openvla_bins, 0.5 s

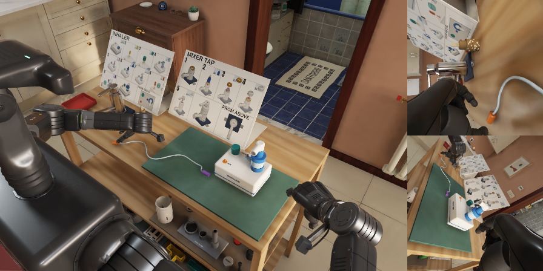R 254 193 806, 13 47 87, -46 -75 47, 56, tips 15 -1 125, 16 95 126, 7 43 74, -10 40 66, -21 39 60. L -342 2 1264, -69 55 47, 2 66 -75, 24, tips 15 -20 125, 16 -74 125, 7 -44 74, -10 -40 66, -22 -39 60. Base. Camera 883, -1 -75 -66

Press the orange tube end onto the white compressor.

128 128 128 128 128 128 148 128 128 128 128 128 128 128 128 128 128 128 128 128 128 128 125 131 131 128 128 128 47 128 123 128 128 131 128 128 128 128 128 128 128 128 128 128 128 128 128
